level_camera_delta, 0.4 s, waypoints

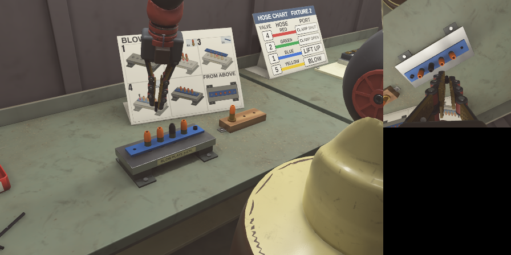R -89 344 768, -14 97 19, -98 -12 -13, 8. Base. Camera 1392, 0 49 87, 100 0 0

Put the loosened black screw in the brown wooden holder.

R581502569505571520492 B500500500
